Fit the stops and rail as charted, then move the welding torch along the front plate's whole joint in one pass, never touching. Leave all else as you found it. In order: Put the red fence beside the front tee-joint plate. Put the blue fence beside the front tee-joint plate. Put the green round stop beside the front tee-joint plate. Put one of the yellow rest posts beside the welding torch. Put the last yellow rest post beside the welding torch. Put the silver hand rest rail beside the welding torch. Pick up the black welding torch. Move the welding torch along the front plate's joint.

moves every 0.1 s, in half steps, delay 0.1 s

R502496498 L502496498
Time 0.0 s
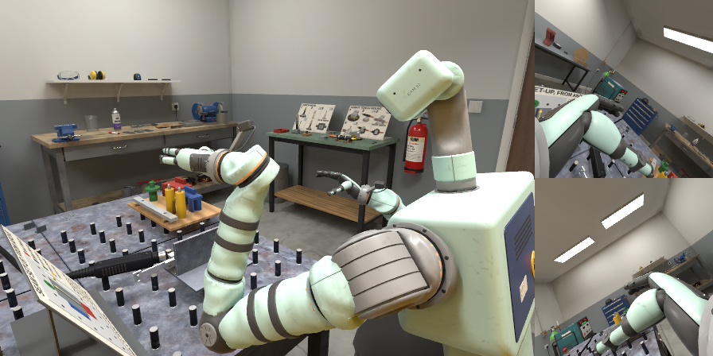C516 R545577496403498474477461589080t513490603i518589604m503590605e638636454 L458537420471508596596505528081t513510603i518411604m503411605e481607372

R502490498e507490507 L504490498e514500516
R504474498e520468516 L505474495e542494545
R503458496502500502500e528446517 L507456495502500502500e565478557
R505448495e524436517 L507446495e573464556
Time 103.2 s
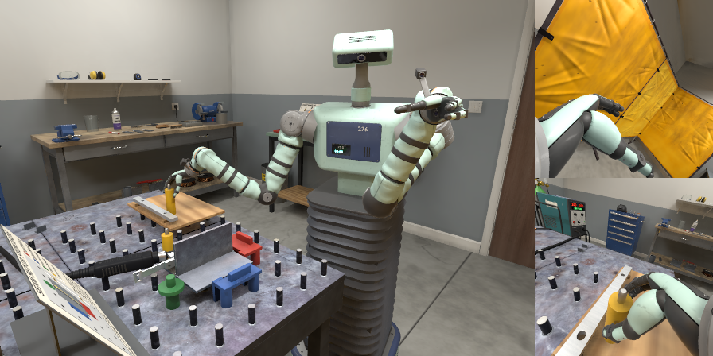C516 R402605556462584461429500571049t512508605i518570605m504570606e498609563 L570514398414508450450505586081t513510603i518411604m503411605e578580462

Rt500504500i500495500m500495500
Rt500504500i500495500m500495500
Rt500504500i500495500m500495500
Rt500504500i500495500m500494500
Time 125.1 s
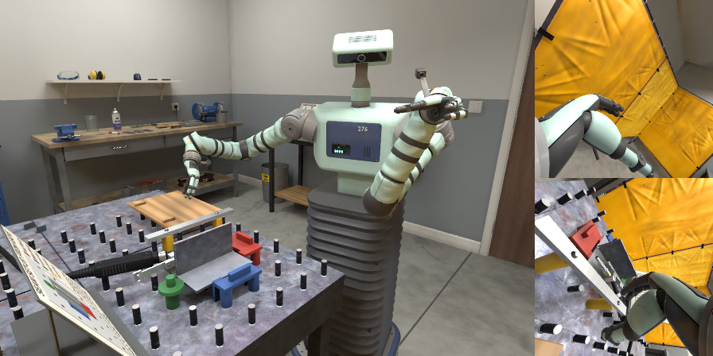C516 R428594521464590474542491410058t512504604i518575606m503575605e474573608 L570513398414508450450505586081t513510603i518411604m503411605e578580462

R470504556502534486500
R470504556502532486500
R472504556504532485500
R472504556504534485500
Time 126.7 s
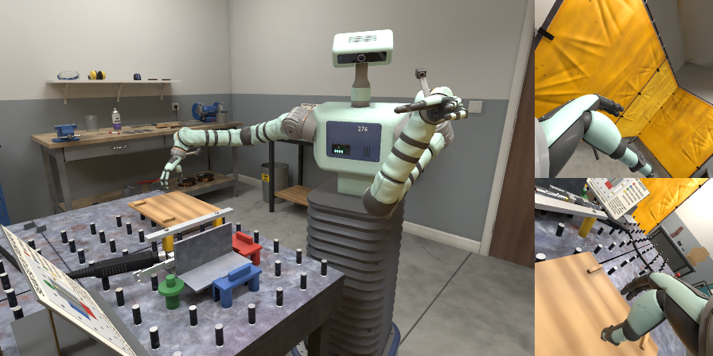C516 R401601571504600503443505418058t512504604i518575606m503575605e478559620 L570514398414508450450505586081t513510603i518411604m503411605e578580462

R491500523502512496500
R497496510502506500500
hold
R504496500
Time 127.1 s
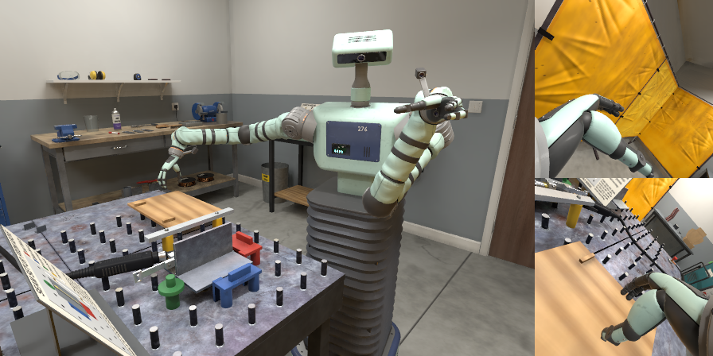C516 R398602577509600504434509425058t512504604i518575606m503575605e476557619 L570514398414508450450505586081t513510603i518411604m503411605e578580462

hold
B499499502
B497496508
B494491516
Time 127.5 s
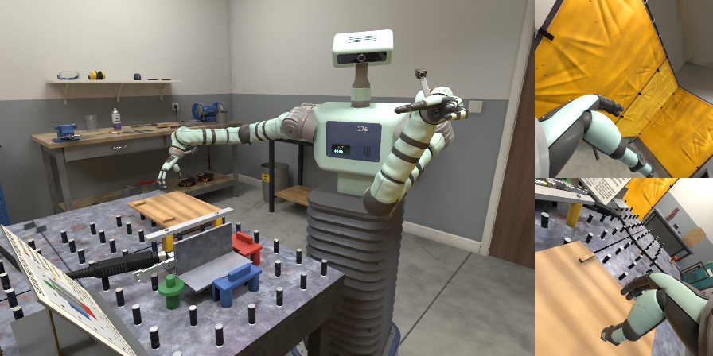C516 R398602576508600505435509425058t512504604i518575606m503575605e475557619 L571514398414508449449505586081t513510603i518411604m503411605e578580463

B490487525
B487482534
B484478543
B481474550
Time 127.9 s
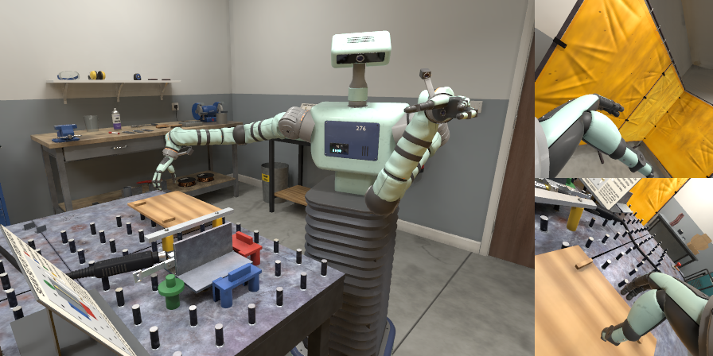C516 R394601569508600505440509420058t512504604i518575606m503575605e469557617 L578514403418508443443505582081t513510603i518411604m503411605e581580468

B479470556
B477466563
B475463568
B474461573
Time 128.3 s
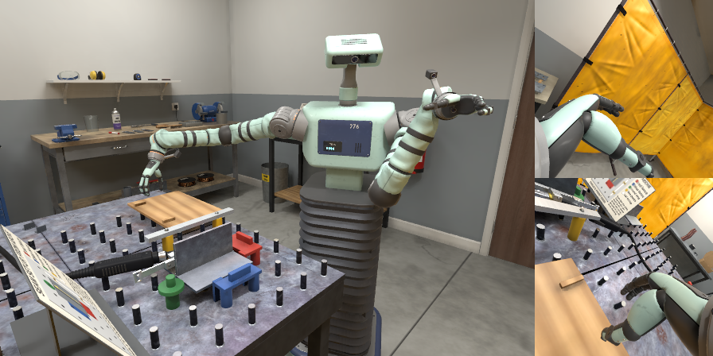C516 R386601550507600506455509411058t512504604i518575606m503575605e451557611 L596514418429508430430505572081t513510603i518411604m503411605e588580483

B472459577
B471458578
B471457580
B471456581
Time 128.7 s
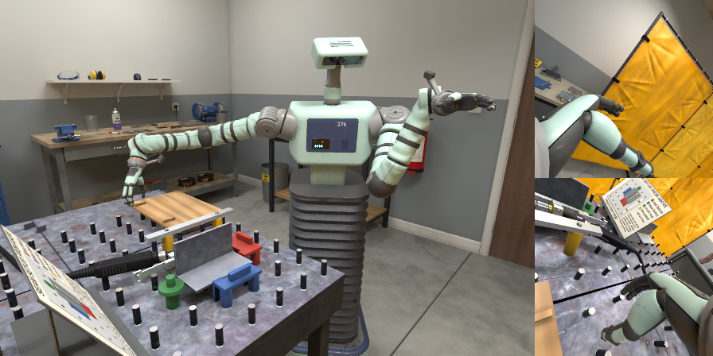C516 R380601520505600508479509403058t512504604i518575606m503575605e425557593 L617513447449508414414505551081t513510603i518411604m503411605e593580510

B471456581
B472457580
B473458577
B473460574
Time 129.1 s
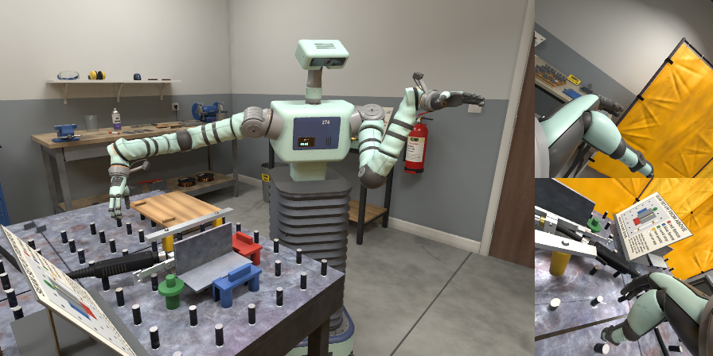C516 R381602491503600509504509400058t512504604i518575606m503575605e407557573 L629513478472508404404505529081t513510603i518411604m503411605e590580533

B474463570
B477466565
B479469558
B481472552
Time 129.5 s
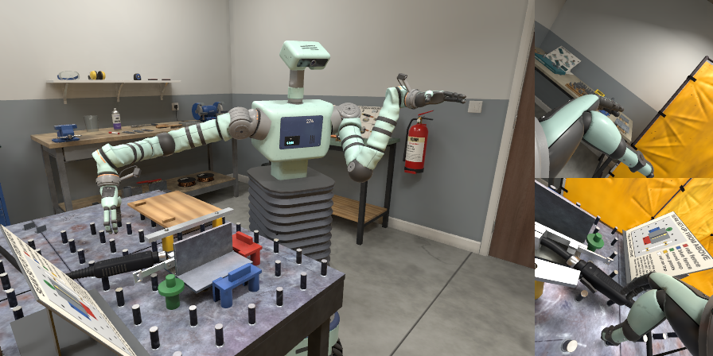C516 R388602470501600509522509403058t512504604i518575606m503575605e399557558 L633513503490508401401505510081t513510603i518411604m503411605e586580547

B483476545
B486481537
B489485528
B492490519
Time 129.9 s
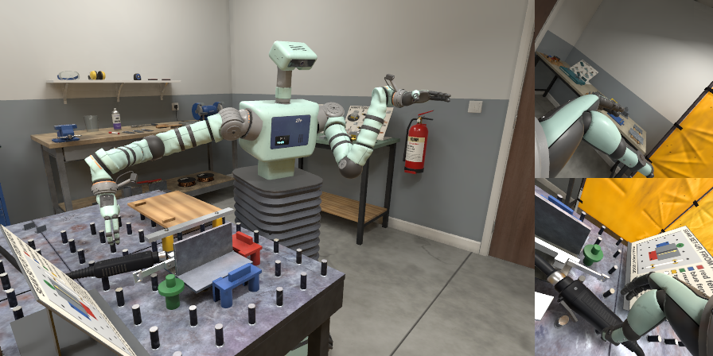C516 R395602453500600509536509407058t512504604i518575606m503575605e393557541 L633513523505508400400505495081t513510603i518411604m503411605e580580561

B496494511
hold
hold
hold
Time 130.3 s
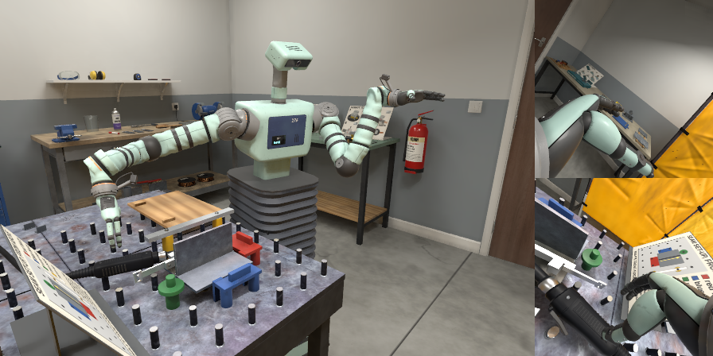C516 R397602450499600509539509408058t512504604i518575606m503575605e393557539 L633513527508508401400505492081t513510603i518411604m503411605e579580562

hold
hold
hold
hold
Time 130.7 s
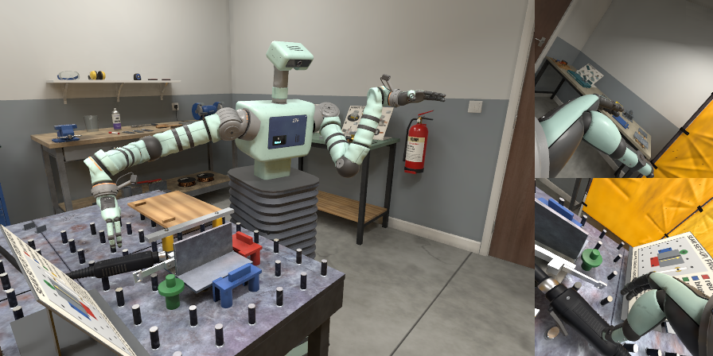C516 R397602451500600509539509408058t512504604i518575606m503575605e393557539 L633513527508508401400505492081t513510603i518411604m503411605e578580562

hold
hold
hold
R494508515498502498500
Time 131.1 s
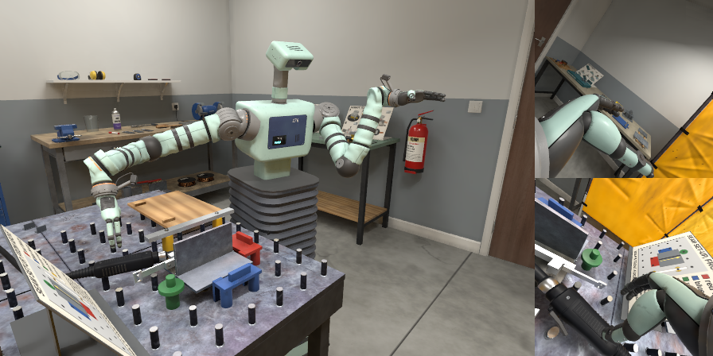C516 R397602450500600509539509408058t512504604i518575606m503575605e393557539 L633514527508508401400505492081t513510603i518411604m503411605e578580562

R487522524
R490542517
R497562508
R500572504
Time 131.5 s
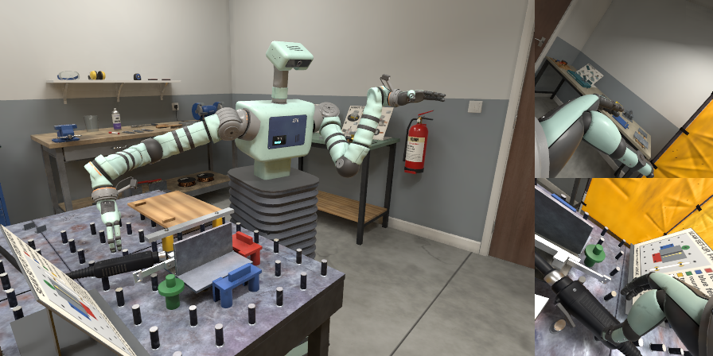C516 R395607453500600508538508408058t512504604i518575606m503575605e393560542 L633513527508508401400505492081t513510603i518411604m503411605e578580562

R501574506
R501572508
R501568510
R501554508
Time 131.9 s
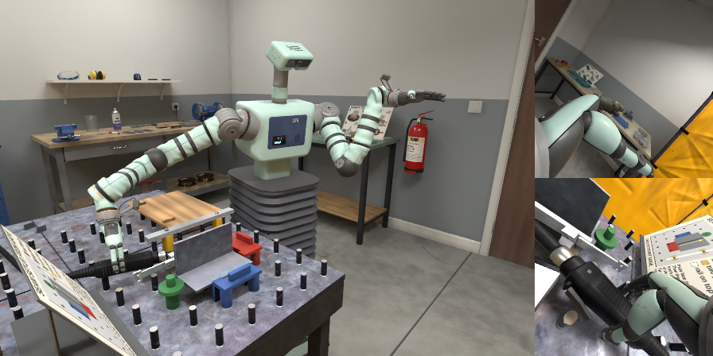C516 R395626454501600509538508408058t512504604i518575606m503575605e397572542 L633514527508508401400505492081t513510603i518411604m503411605e578580562

R501538506
R500518504
R502504504
hold
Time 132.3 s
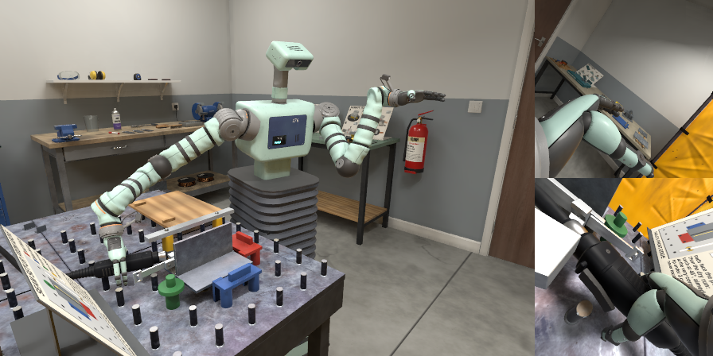C516 R395634455501600509538508408058t512504604i518575606m503575605e399575542 L633514527508508401400505492081t513510603i518411604m503411605e578580562

hold
hold
Rt500506500i500496500m500495500
hold
Ri500496500m500495500
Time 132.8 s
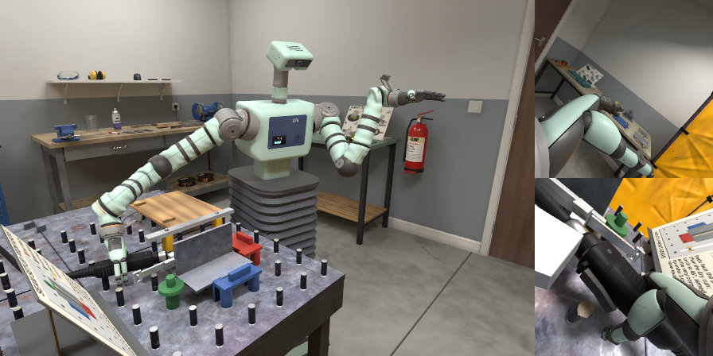C516 R395634455500600509538508408054t512506604i518573606m503573605e399575542 L633514527508508401400505492081t513510603i518411604m503411605e578580562

Rt500505500i500496500m500495500
Rt500505500i500496500m500495500
Ri500495500m500495500
Rt500504500i500501500m500495500
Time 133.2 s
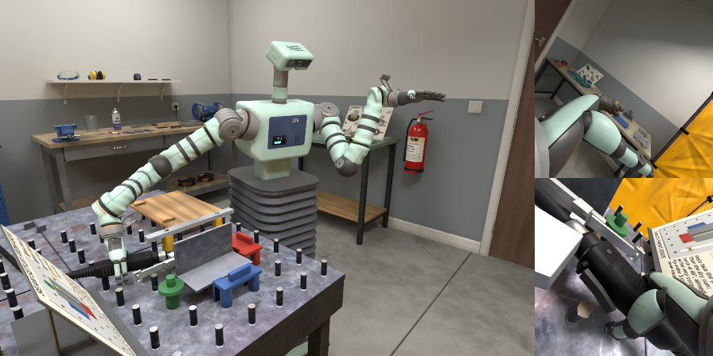C516 R395634455500600509538508408043t512512604i518568606m503567605e399575542 L633514527508508401400505492081t513510603i518411604m503411605e578580562

R500496502t500504500m500495500
Rt500504500m500495500
Rt500504500m500495500
Rt500499500m500495500
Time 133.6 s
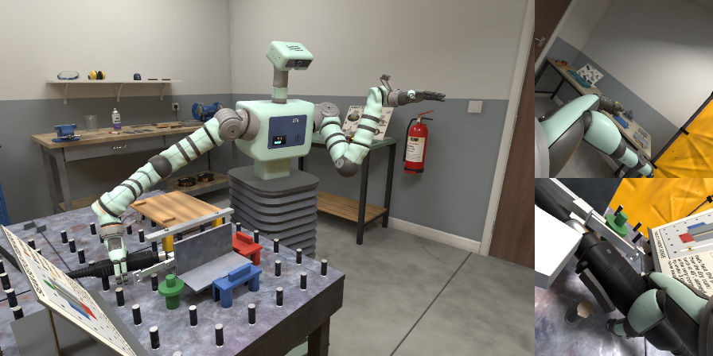C516 R395634455500600509538508408035t513517604i518570606m503560605e399575542 L633513527508508401400505492081t513510603i518411604m503411605e578580562

Rm500495500
Rm500495500
Rm500495500
Rt500499500m500495500
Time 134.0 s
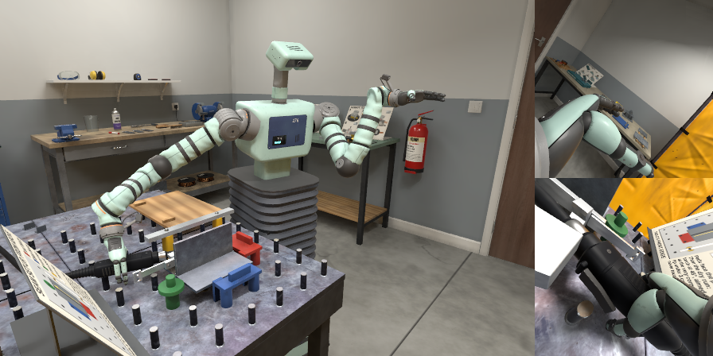C516 R395634455500600509538508408035t512515604i518570606m503555605e399575542 L633514527508508401400505492081t513510603i518411604m503411605e578580562

Rm500495500
Rm500495500
Rm500495500
Rm500495500
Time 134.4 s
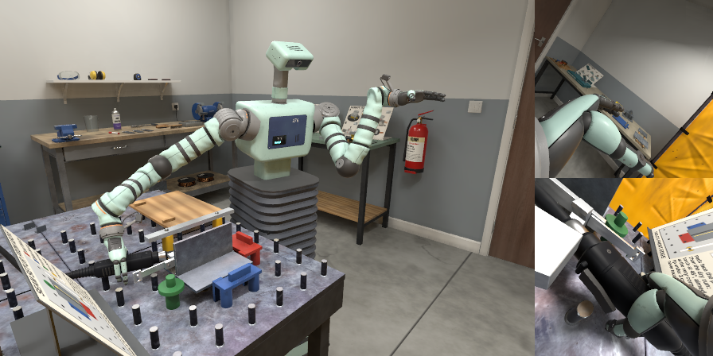C516 R395634455500600509538508408032t512514604i518570606m503549605e399575542 L633514527508508401400505492081t513510603i518411604m503411605e578580562

Rm500495500
Rm500495500
Rt501512498i500493499m500497498
Rt502525494i499484498m501494496
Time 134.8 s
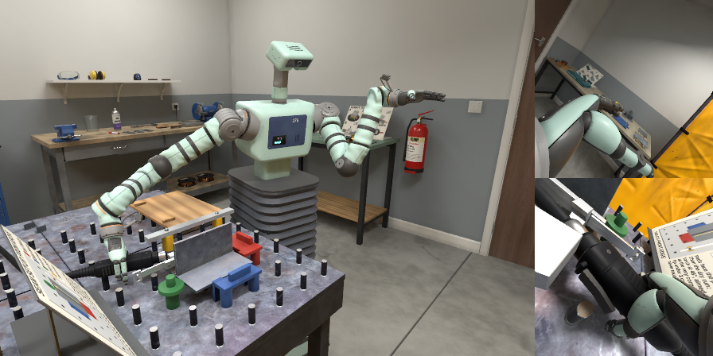C516 R395634455500600509538508408027t513516604i518569605m503543605e399575541 L633514527508508401400505492081t513510603i518411604m503411605e578580562

Rt503533488i499478495m501492494
Rt502525491m501492495
Rt502522492i500488497m501488495
Rt501520493i500495499
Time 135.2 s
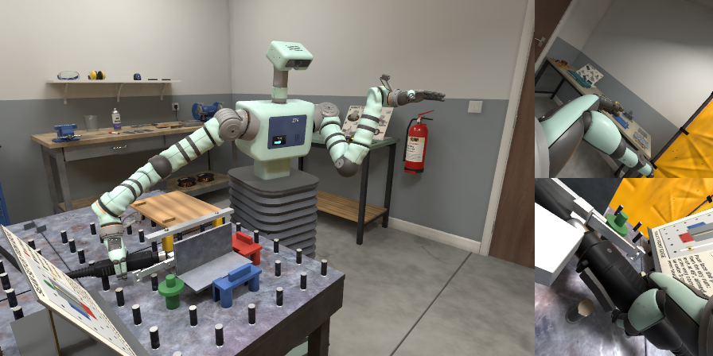C516 R395634455500600509538508408004t514528601i517551602m505540602e399575542 L632513527508508401400505492081t513510603i518411604m503411605e578580562

Rt501522492i500497500
Rt502524490m501490495
R500494502498502500500
R500494502500502498500
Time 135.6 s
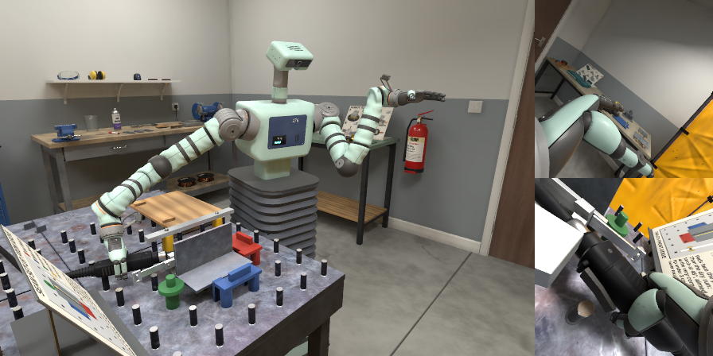C516 R395634455501600508538508408006t513527602i517551602m503539603e399575542 L633514527508508401400505492081t513510603i518411604m503411605e578580562

R502490504503498492500
R506486503506496485500
R508482503508496481500
R509470505509494477500
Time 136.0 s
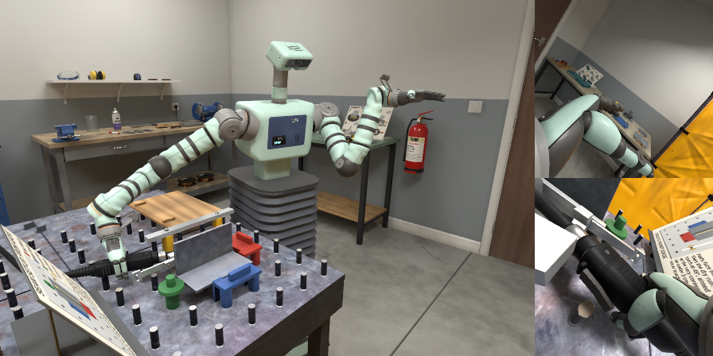C516 R396634455508599512541508409006t513527602i517551602m503539602e400575540 L632513526508508401400505492081t513510603i518411604m503411605e578580562

R507454505511494473500
R504434503507494477500t502524490i500495499m501492497
R500408504505496487500
R499394506
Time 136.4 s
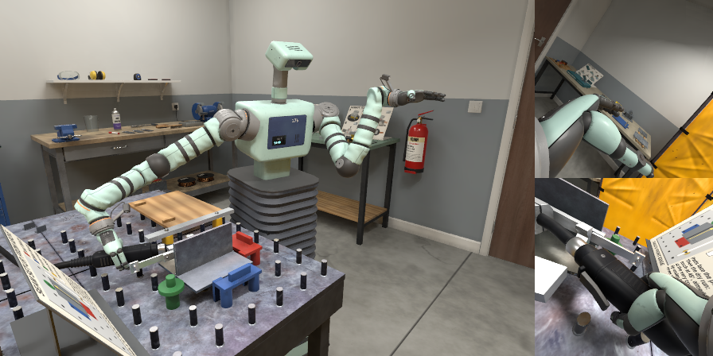C516 R397622456524595519545506411006t514527602i517552603m503539603e399569536 L632513526508508401400505492081t513510603i518411604m503411605e579580562

R497400508
R497414508
R499432508
R500452504500496498500t499524490m501491495
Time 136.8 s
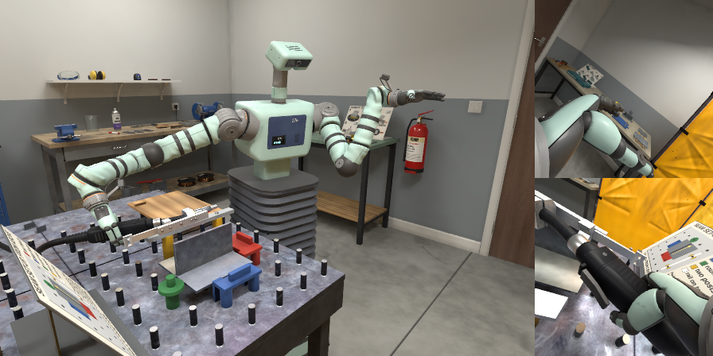C516 R396606458524595519544506411006t515527602i517552603m503539603e394561539 L632513527508508401400505492081t513510603i518411604m503411605e579580562

hold
R502484502
hold
hold
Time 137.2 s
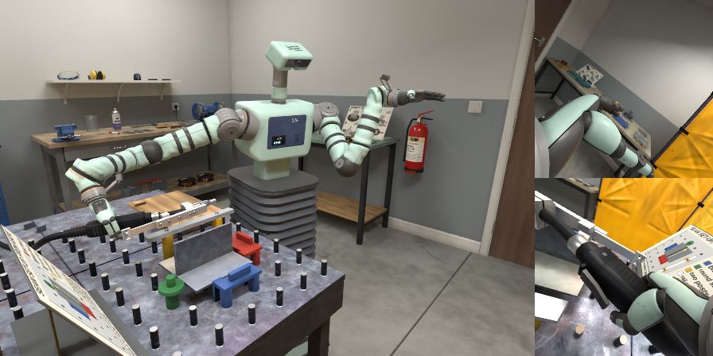C516 R395604458525595519545506411005t514527602i517552603m504538602e394560539 L632513526508508401400505492081t513510603i518411604m503411605e579580562

hold
R502462502498496504500
R498436502497496506500
R494416503497496508500t498524490i500494498m501493496
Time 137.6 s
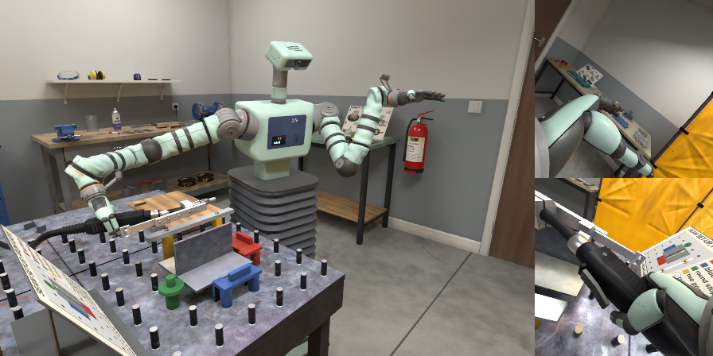C516 R394599458523596518544506411005t514527602i517552603m504538602e393557540 L632513526508508401400505492081t513510603i518411604m503411605e579580562

R492404503497496510500
R492396503495496513500
R494394501496496515500
R494396501496494517500t497524490i501495499m501494498
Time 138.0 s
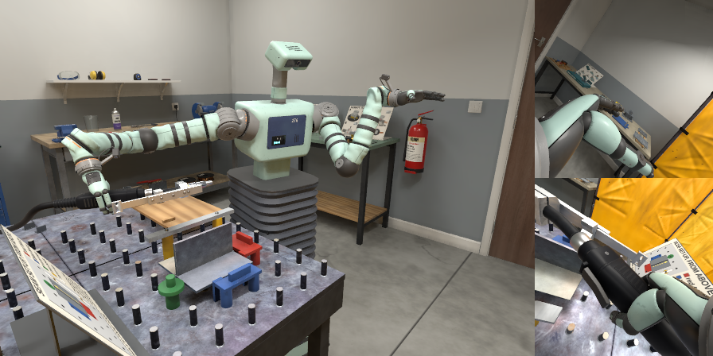C516 R391582458516597516543507410005t515527602i517552602m503537602e391549541 L632513527508508401400505492081t513510603i518411604m503411605e579580562

R496396500496494519500
R496394502494494519500
R498392502494492521500
R498394502495492523500
